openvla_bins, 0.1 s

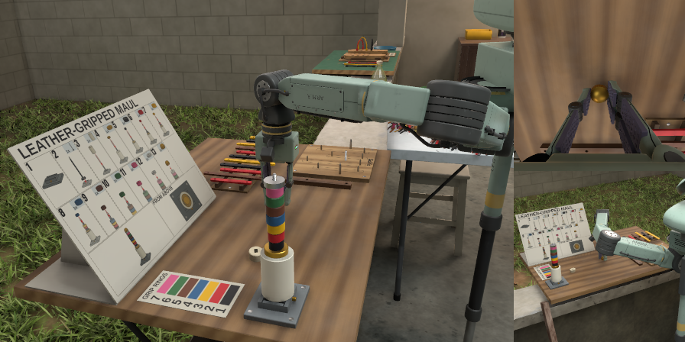R 48 57 1055, 4 93 38, -95 -9 31, 27. Base. Camera 492, -4 -92 -38

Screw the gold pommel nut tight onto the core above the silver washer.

127 118 113 128 128 128 39 128 128 128
